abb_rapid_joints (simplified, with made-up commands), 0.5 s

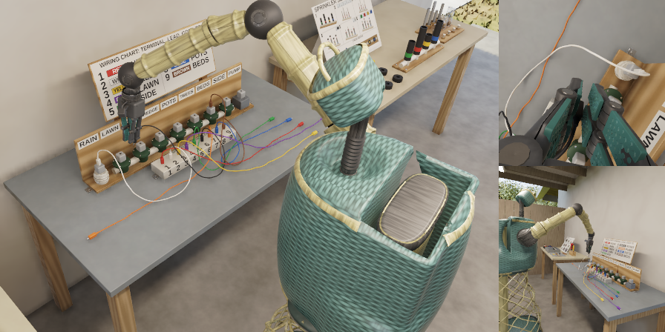R joints 128 7 30 80 -23 -54 115, 860 -17 242, -1 15 -99, 100 6 0, 12. Torso joints 681. Base. Camera -266 944 1355, 41 -64 -65, -82 -58 5
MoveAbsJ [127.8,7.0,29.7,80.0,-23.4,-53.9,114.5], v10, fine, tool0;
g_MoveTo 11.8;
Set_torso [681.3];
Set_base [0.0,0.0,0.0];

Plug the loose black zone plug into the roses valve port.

MoveAbsJ [122.6,-1.3,20.5,66.7,-33.2,-63.7,113.2], v300, fine, tool0;
g_MoveTo 0.0;
Set_base [0.0,0.1,0.0];
